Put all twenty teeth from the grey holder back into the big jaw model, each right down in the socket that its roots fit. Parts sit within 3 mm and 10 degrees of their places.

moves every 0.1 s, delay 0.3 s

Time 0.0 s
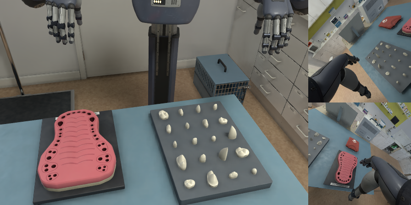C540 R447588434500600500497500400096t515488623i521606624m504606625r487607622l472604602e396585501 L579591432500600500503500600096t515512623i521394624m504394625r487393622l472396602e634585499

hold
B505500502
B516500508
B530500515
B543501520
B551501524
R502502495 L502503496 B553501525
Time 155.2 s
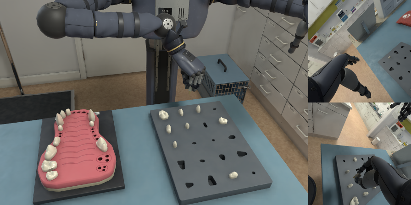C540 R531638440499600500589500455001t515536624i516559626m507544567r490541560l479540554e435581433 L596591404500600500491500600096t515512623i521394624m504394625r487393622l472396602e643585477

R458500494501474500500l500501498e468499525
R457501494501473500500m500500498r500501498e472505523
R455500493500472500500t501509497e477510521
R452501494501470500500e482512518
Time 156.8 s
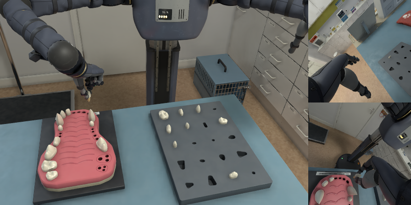C540 R448639427501600500521500598001t515536625i516559626m507544565r490542557l478541552e396582460 L596591404500600500491500600096t515512623i521394624m504394625r487393622l472396602e643586476

R499504499500500501500t501506499i501495499m500500501r500500501l500499501
R500502500m500500502r500499502
Rt501507498l501499502
Rm500500502
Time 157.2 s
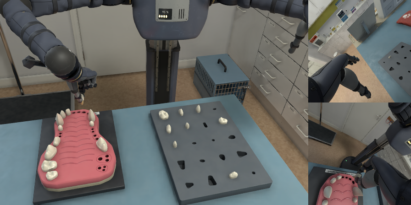C540 R445642427500600500515500599001t515536625i516559626m507544565r490542558l478541552e397582460 L597591404500600500491500600096t515512623i521394624m504394625r487393622l472396602e643586477

hold
hold
R500505500
R501511499
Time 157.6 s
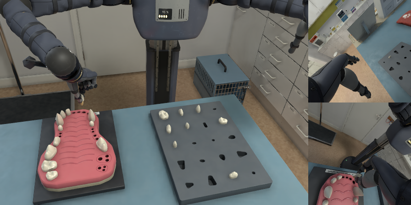C540 R445642427500600500515500599001t515536625i516560626m507544567r490542559l479540554e397582460 L597591404500600500491500600096t515512623i521394624m504394625r487393622l472396602e643586477

R501516499500499499500
R500518500
R500517500
R500515500
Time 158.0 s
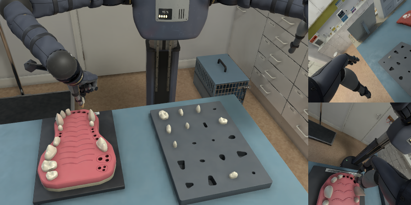C540 R445645427500600501515500599001t515536625i516560626m507544567r490542559l479540554e397583459 L597591404500600500491500600096t515512623i521394624m504394625r487393622l472396602e643586477

R500513501
R500510500
R500506500
R500503500
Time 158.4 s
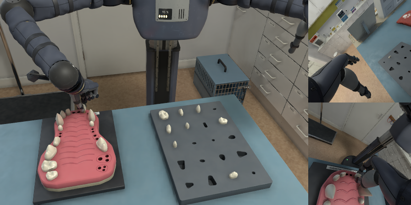C540 R445652427501600501514499599001t515536625i516560626m507544567r490542559l479540554e398586459 L597591404500600500491500600096t515512623i521394624m504394625r487393622l472396602e643586477

R500503500
hold
Rt501508498i501492498
hold
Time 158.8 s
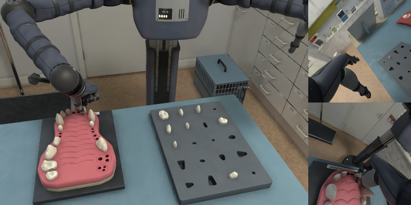C540 R445654427501600501514499599001t516536625i516560626m507544567r490542559l479540554e398587458 L597591404500600500491500600096t515512623i521394624m504394625r487393622l472396602e643586477

Rt501507498i501494498m500500499
Rt500502499i500498499m500500499
R500502500t500499500i500501500m500500501
R500501500t500498500i500502500m500500501
R500499500t500497500i500504500
R500496500t500496500i499505500
R500492500t500488500i499511500m500500502r500500502l500500502
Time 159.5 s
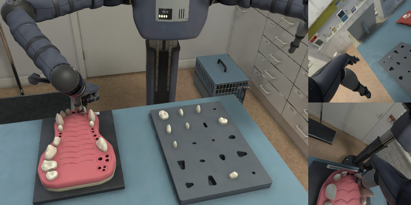C540 R445654427500600501514499599002t516535625i516560626m507544567r490542559l479540554e398587458 L597591404500600500491500600096t515512623i521394624m504394625r487393622l472396602e643586477

R500489500t499490500i499508500r500498503
R501486500m499500502r500498503
R507481500i500500499m499500502r500499503l500500502e501491498
R516478500500500499500m500500502r500501503e504490494
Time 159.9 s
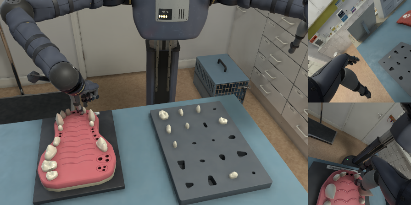C540 R445651427501600500514499599018t515525625i515570626m507544569r490541561l479540556e398586459 L597591404500600500491500600096t515512623i521394624m504394625r487393622l472396602e643586477

R535481500500500498500m500500502r500500502l500500502e512494486
R552487499500499497500m500500502r500500502e519498477
R560494498500499496500m500500502e527500472
R563499498499499496500m500500502l500499501e531502471
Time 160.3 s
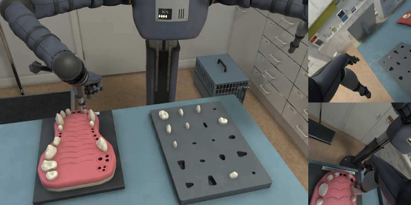C540 R454643427502600500514500599020t515523625i515570625m506544572r490540565l478540558e400583456 L596591404500600500491500600096t515512623i521394624m504394625r487393622l472396602e643586477

R564501499499499496500e534502472
R564501499499500495500e539504472
R564500499499500495500l501500500e540504475
R564500499499499495500e543504477
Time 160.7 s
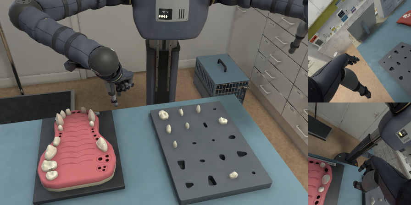C540 R481641426507600500512500599020t515523625i515571625m506544574r490540566l478539559e414583443 L597591404500600500491500600096t515512623i521394624m504394625r487393622l472396602e643586476

R564500499499499495500e547505479
R564501499499499495500e547506483
R564501498499500495500e550506486
R564501498499500495500e553506489
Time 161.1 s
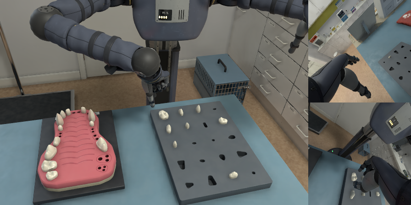C540 R507641427513599499511500599020t515523625i515571625m506544574r490540566l479539559e429584435 L597591404500600500491500600096t515512623i521394624m504394625r487393622l472396602e643586476

R563501498499499496500e555506493
R562502498499499496500e556506497
R556508498498499496500e551507501
R546514499498500496500e541510504
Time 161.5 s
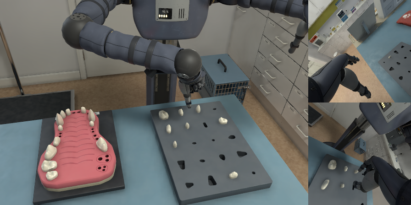C540 R539641427520598499510499600020t515523625i515571625m506544574r490540566l479539559e458587429 L596591404500600500491500600096t515512623i521394624m504394625r487393622l472396602e643585477

R531519499499500497500e530513505
R517521499e517512505
R507518499e508509503
R502513499499500499500e503505501
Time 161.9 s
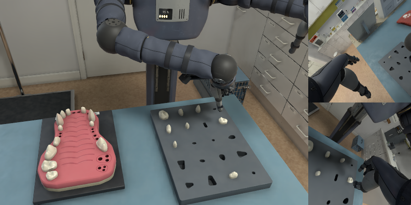C540 R560647427524597498509500600020t515523625i515571625m506544574r490540566l479539559e477591430 L597591404500600500491500600096t515512623i521394624m504394625r487393622l472396602e643586477

Re498503501
hold
R499500500
hold
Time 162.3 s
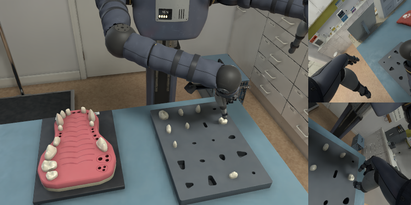C540 R562653427525597498509500600020t515523625i515571625m506544574r490540566l479539559e480594431 L597591404500600500491500600096t515512623i521394624m504394625r487393622l472396602e643586476

R500501499t500502499i500501500
R500504499t500501499i500499500
R500509500t500501500
R500514500
R500517500500501499500e500518503
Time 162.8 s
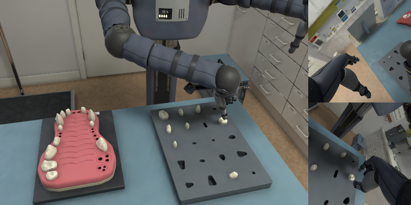C540 R562653426525597498509500600019t515524624i515571625m506544574r490540566l479539559e480595431 L597591404500600500491500600096t515512623i521394624m504394625r487393622l472396602e643585477

R500515500
R499512500500500500500
R500507500
R500504500
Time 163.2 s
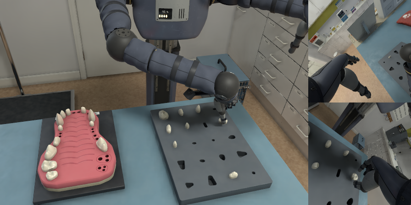C540 R562660426526597498509500600018t515524625i515570625m506544574r490540566l479539559e480601432 L597591404500600500491500600096t515512623i521394624m504394625r487393622l472396602e643586477

hold
R500502500
hold
Rt501499500
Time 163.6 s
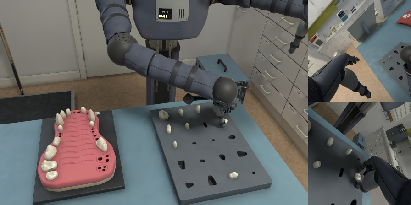C540 R562662426526597497509500600018t515524625i515570625m506544574r490540566l479539559e480602433 L597591404500600500491500600096t515512623i521394624m504394625r487393622l472396602e643585477

Rt501504500i500497501
R500501500501500500500t501505500
Rt500505500i500495500
R501501500t500505500i500493500
Rt500504500i501493500
Rt500505500i501493500
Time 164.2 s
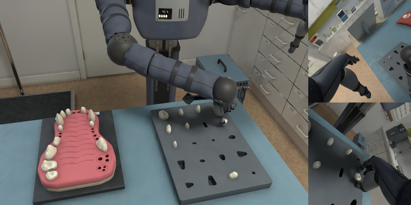C540 R562662426526597498509500600015t515527625i515569626m506544574r490540566l479539559e480602433 L596591404500600500491500600096t515512623i521394624m504394625r487393622l472396602e643586477

Rt500503499i500495498
Rt501508498i501492497m500500497r500500497l500500498
Rt501508497
Rt501509498i502491498m500500497r500500497l500500497
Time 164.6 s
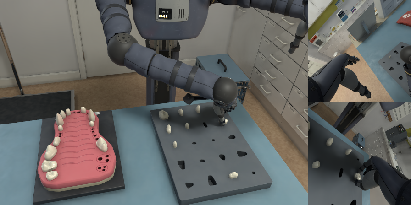C540 R562662427526597498509499600009t515530625i515563627m506544574r490540566l479539559e481602433 L597591404500600500491500600096t515512623i521394624m504394625r487393622l472396602e643585477

Ri501491498m500500497r500500497
R499500500m500500497r500500497l501501498
R499498500i501492498m500500497r500500497l501501498
R500493500t501508498i501493498m500500497l500501498
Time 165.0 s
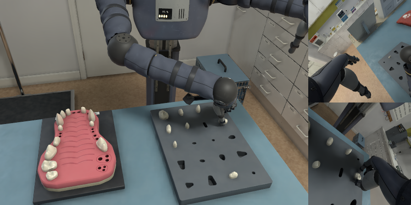C540 R562662426526597498509499600009t515530624i516562626m506544571r490540563l479539556e481602433 L597591404500600500491500600096t515512623i521394624m504394625r487393622l472396602e643585477

R500488500t501506499i501495499r500501499
R500484500m500500499
R499481500500501500500m500500501r499501500
R493477497500507500500t500506498l500500501
